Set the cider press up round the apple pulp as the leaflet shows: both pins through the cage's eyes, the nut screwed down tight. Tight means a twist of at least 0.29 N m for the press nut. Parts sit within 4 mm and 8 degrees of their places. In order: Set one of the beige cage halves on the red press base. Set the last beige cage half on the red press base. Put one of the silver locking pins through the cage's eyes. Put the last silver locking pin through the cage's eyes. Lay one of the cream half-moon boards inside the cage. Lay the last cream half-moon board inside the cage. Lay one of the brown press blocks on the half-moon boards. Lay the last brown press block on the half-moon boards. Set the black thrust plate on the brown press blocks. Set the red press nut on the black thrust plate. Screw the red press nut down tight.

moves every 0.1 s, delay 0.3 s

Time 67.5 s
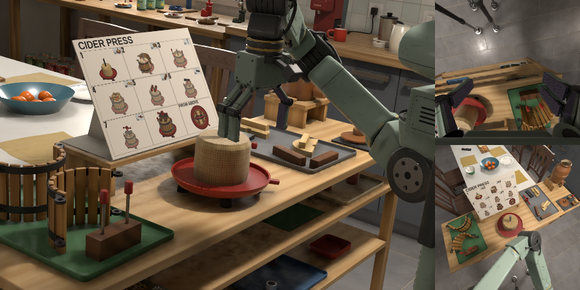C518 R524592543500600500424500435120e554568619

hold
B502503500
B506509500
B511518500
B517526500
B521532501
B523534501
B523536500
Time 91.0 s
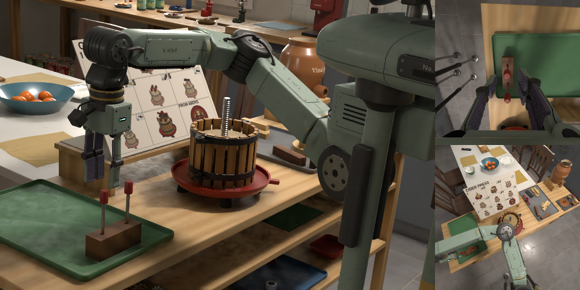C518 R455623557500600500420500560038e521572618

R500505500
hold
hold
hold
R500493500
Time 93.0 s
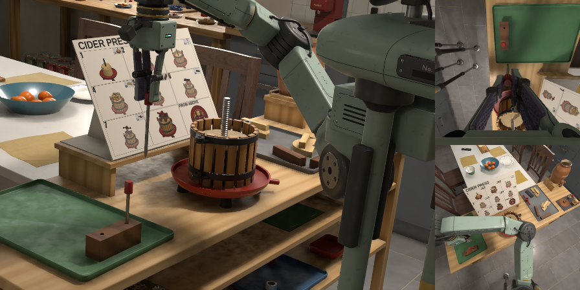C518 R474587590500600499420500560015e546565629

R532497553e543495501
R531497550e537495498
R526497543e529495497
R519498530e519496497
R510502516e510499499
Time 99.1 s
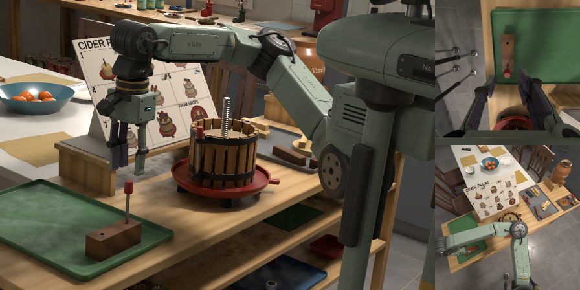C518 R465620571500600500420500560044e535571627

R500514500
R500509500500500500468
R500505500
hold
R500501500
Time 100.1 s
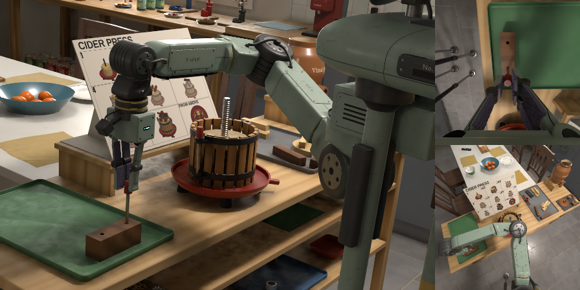C518 R465630571500600500420500560015e534575629

R500451500
R501442501
R503438503e499484490
R507444507e498493495
R511456512e504494498
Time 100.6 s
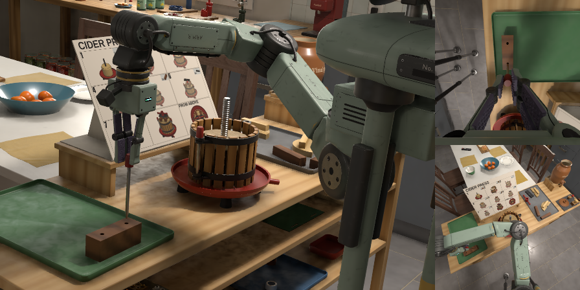C518 R465612571500600500420500560015e535569626

R518473520
R524488527
R532494537e540501517
R539494546e548504518
R542493551e549509518
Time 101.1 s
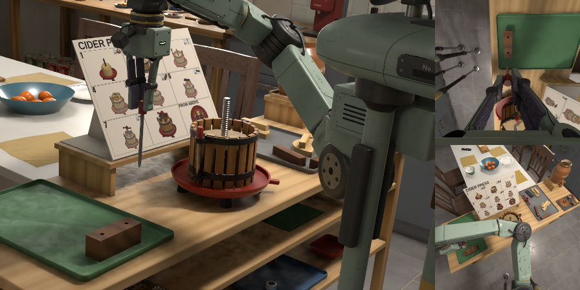C518 R471589578500600500420500560015e538564625

R541494552e549508513
R539494553e552499505
R539494554e553494498
R538493555500500499500e549491493
R536494556e544491490
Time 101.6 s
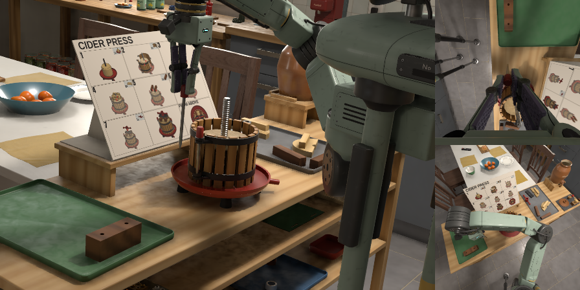C518 R492586605499600500420500560015e563567634

R534494556e536490488
R534493557501500499500e530490487
R534493558e522490488
R532493559e515491489
R529494558e506491492
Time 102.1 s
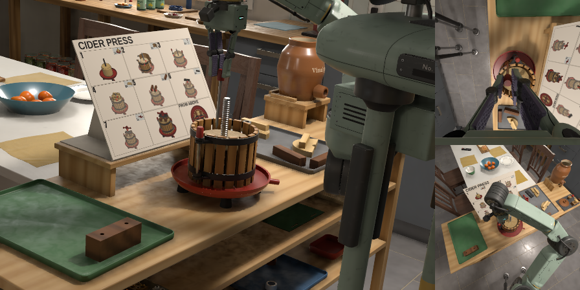C518 R509582632500600499420501560015e589563632

R527494555501500499500e499491494
R521495545e495492496
R514498532e494496499
R508509520e500505504
R503519511e506511506
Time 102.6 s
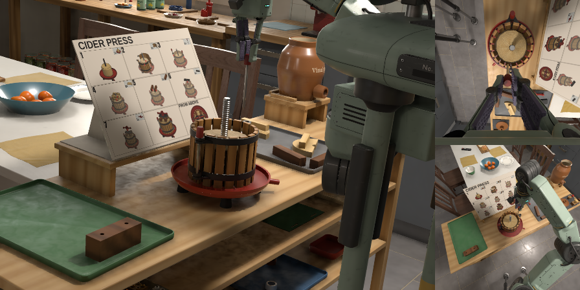C518 R527578667501600498420502560015e595559627

R501520505
R500514501
R499507500
R499503500
R500501500
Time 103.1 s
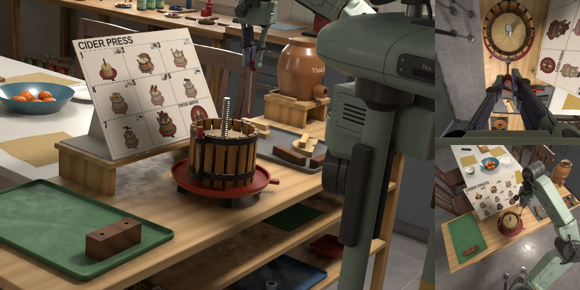C518 R530585675502600499420502560015e596561628

hold
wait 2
R499504500
R499509500
R499513500
R500515500
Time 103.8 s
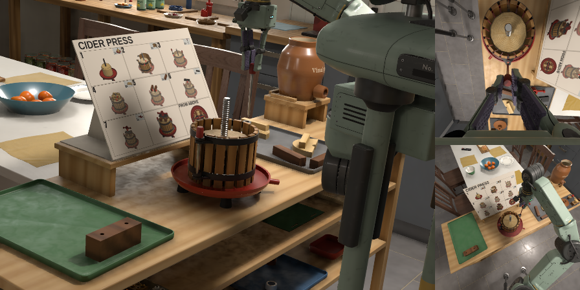C518 R530586675501600499420501560015e597562629

R500518500
R500521500500500501500
R500528500
R500534500
R500533500
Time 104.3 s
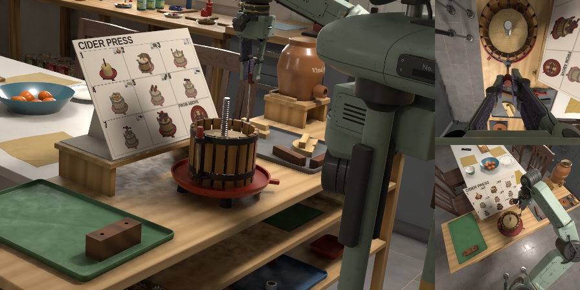C518 R529594675502600500420502560015e600565630

R500527500
R500522500
R500520500
R500517500
R500514500
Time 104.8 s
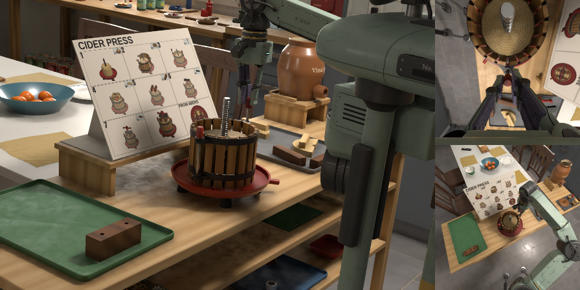C518 R529610675501600500420501560015e605573632

hold
R500502500
hold
hold
R500501500500500500517
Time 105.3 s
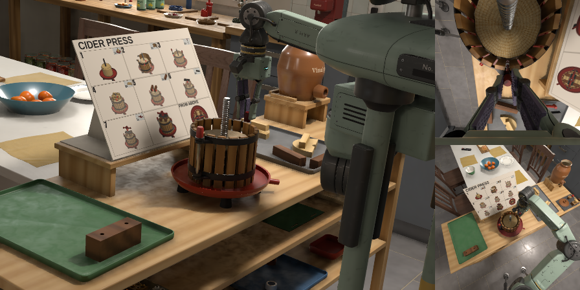C518 R529618675501600499420501560015e606577633

hold
hold
hold
hold
hold
R500496500
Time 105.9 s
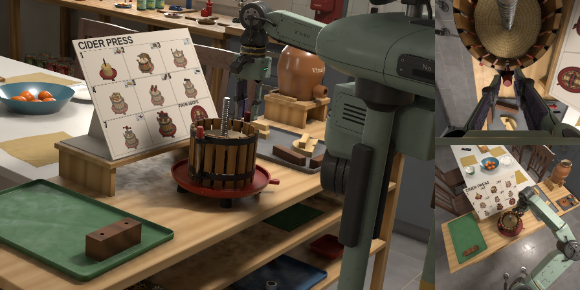C518 R529618675501600500420501560030e607577633

R500490500
R500483500500501500500
R500479500500502500500
R500482499500503500500
R500488500
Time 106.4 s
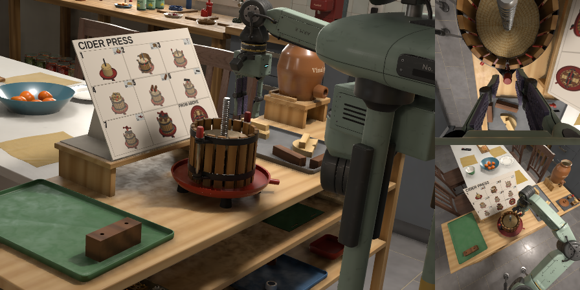C518 R529615675501600500420501560032e606576633

R500493500500501499500
hold
hold
hold
hold
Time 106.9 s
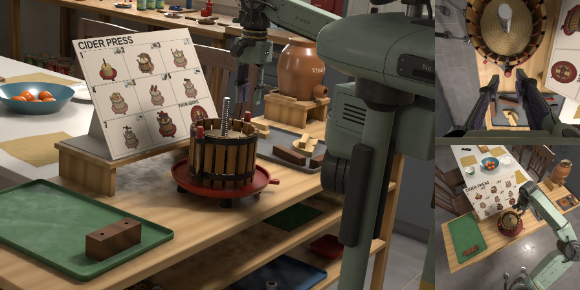C518 R529608674501600500422501563032e604572632

hold
B500498500
B501494500
B503490500
B505485500
B506481500
B506478500
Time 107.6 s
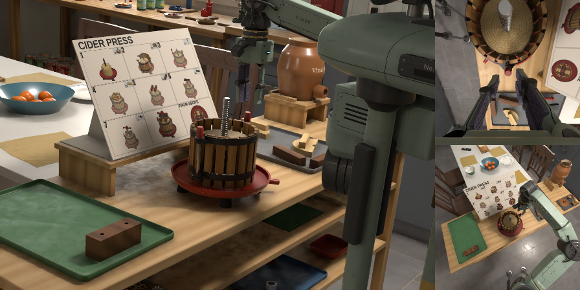C518 R530608676501600500422501563032e605572633

B507475500
B509471500
B510469500
B510466500
B511463500
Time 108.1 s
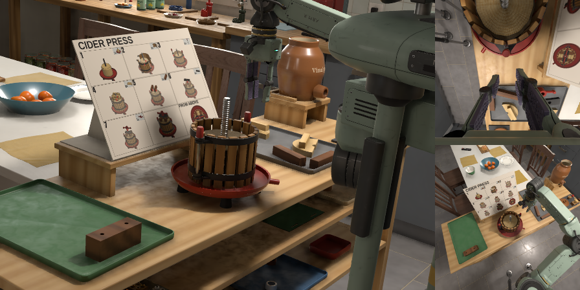C518 R537608686501600500422501563032e611572642

B511460500
B512460499
B512458500
B513458500
B513456500
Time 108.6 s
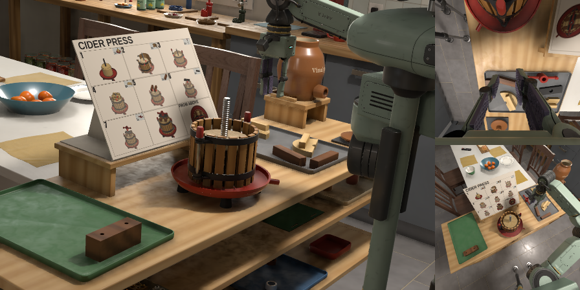C518 R549608704501600500423501563032e622572659

B513457500
B513457500
B512457500
B512458500
B512459500
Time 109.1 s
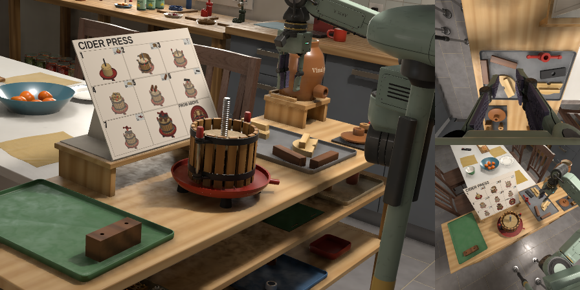C518 R562608724501600500423501563032e635572679

B512461499
B511464499
B510466500
B509469500
B508472500
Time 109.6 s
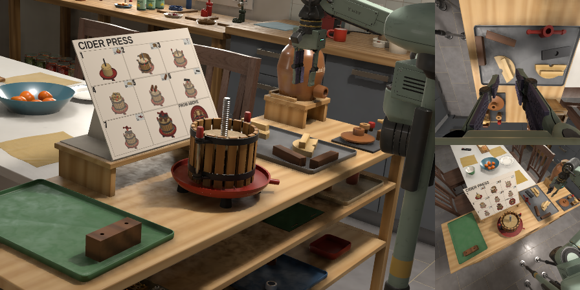C518 R575608744501600500423501563032e648572699

B507476500
B506479500
B505482500
B504486500
B503491500
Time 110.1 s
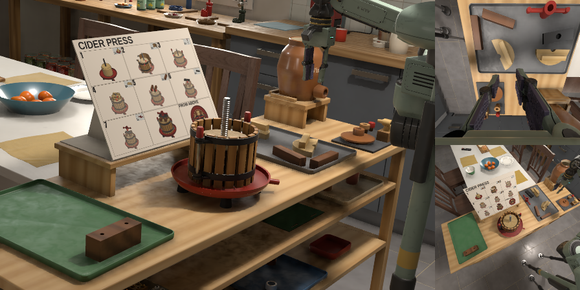C518 R584608757501600500423501563032e658572713

B502495500
hold
hold
hold
R495504503500500500540
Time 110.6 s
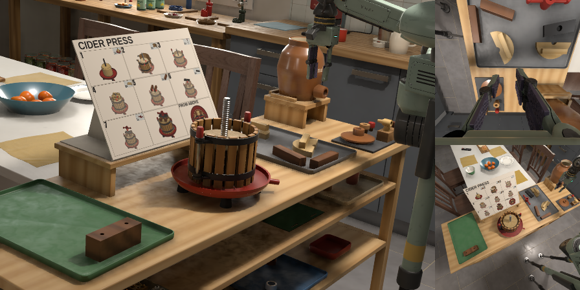C518 R587608762501600500423501563032e662572719

R489510506500500500540
R479519512500500500540
R470526517500500500540
R462532521500500501540
R457537523501500501540
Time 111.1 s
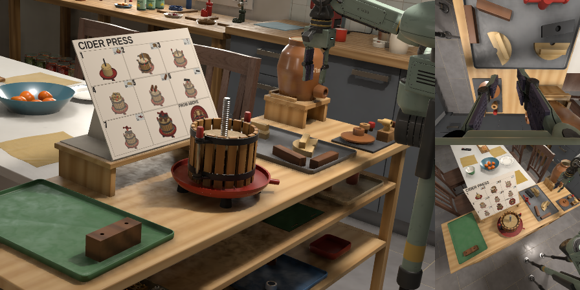C518 R584611764501600499423501563040e660573720

R456538524501500500540
R456538524501500500540
R457537524501500501537
R459536522
R468532517
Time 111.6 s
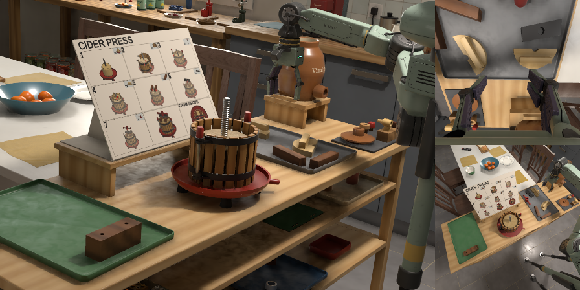C518 R562629775501600499423502563084e640582729

R478527512
R489520507
R497512502
R500507501
hold
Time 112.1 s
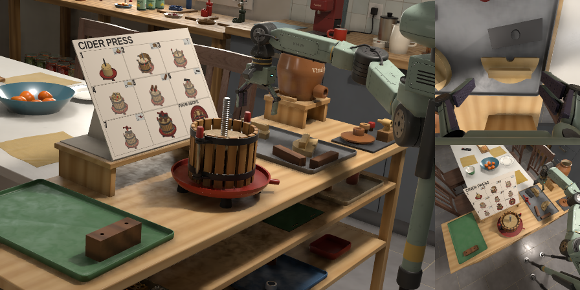C518 R545647784501600499423501563116e617593731

hold
hold
R500504500
R499509500
R499513500
R499514500
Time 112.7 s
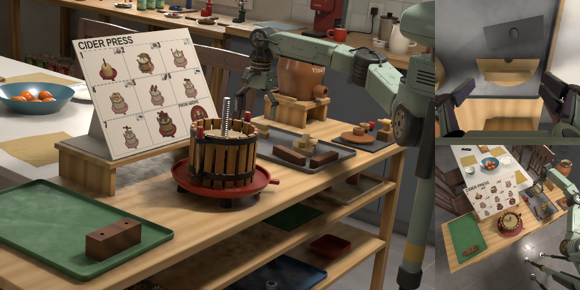C518 R545649784500600500423501563116e617595731

R500511500500500501500
R500506500500500501460
R500503500500500500460
R500502500500500500460
R500501500500500500460
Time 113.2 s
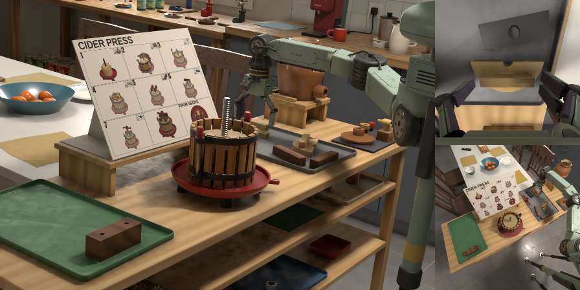C518 R544655784500600500423500563116e617598731

R500500500500500500460
R500500500500500500490
R500500500500500500490
R500500500500500500490
hold
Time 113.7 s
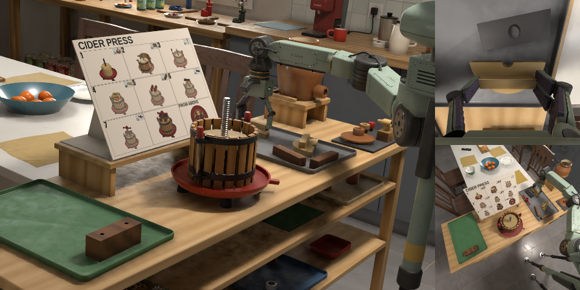C518 R544656784500600500423500563100e618598731

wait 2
R500493500
R500483499
R499467496500502500500
R498454490500504500500
R496451476500507500500
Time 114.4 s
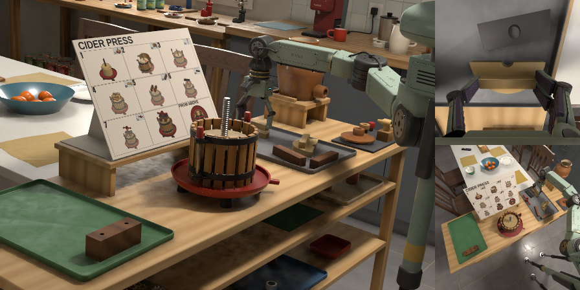C518 R544655784500600500423500563099e618598731

R494454463500511500500
R492462451500515500500
R490470444499518500500
R489475440499519500500
R490477440498519500500
